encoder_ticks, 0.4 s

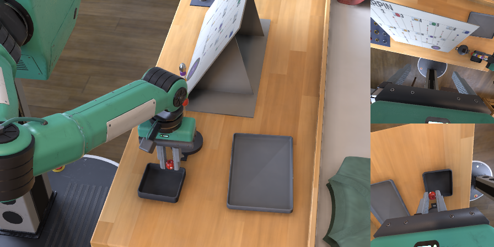R joints 114 63 -124 128 -90 73 154, 445 -293 922, 1 0 -100, -100 2 -1, 18. L joints 120 31 -81 112 -57 102 -94, 419 80 1220, 0 0 -100, 0 -100 0, 110. Torso joints 606. Camera 652 -1160 1901, -14 70 -70, 99 16 -3
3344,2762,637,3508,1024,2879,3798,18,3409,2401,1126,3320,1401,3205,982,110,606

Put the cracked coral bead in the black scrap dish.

3308,2800,649,3540,986,2889,3805,13,3407,2401,1125,3322,1398,3203,983,110,608
